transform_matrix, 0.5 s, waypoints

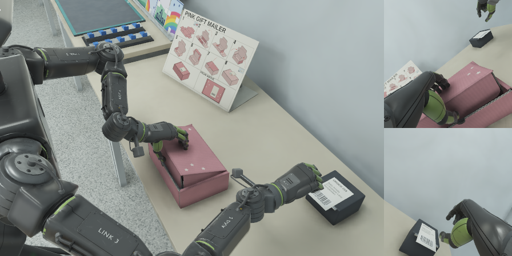R 696 -304 978, 73 4 -68, 68 5 73, 19, tips 15 23 125, 15 70 126, 6 44 74, -10 40 66, -21 39 60. L 433 14 917, 31 -1 -95, -95 -1 -31, 63, tips 15 -7 124, 21 -83 125, 4 -86 125, -13 -81 122, -27 -81 110. Base. Camera 146 -746 1733, 31 68 -66, 91 -42 -1
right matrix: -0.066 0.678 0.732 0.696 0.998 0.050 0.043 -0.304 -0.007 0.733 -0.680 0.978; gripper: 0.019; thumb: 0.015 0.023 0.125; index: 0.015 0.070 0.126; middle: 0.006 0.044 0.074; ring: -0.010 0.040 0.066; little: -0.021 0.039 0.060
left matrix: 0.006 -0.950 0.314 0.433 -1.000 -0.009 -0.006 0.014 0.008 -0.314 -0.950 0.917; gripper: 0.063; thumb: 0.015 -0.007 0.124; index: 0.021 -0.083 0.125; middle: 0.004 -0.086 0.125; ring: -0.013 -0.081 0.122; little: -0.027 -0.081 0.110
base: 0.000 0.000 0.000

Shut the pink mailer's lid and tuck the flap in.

right matrix: -0.066 0.678 0.732 0.697 0.998 0.050 0.043 -0.304 -0.007 0.733 -0.680 0.978; thumb: 0.014 0.023 0.124; index: 0.015 0.071 0.125
left matrix: 0.020 -0.988 0.152 0.426 -1.000 -0.019 0.007 0.017 -0.004 -0.153 -0.988 0.912; gripper: 0.068; thumb: 0.015 -0.003 0.124; index: 0.021 -0.086 0.125; middle: 0.004 -0.089 0.125; ring: -0.013 -0.084 0.122; little: -0.027 -0.084 0.110
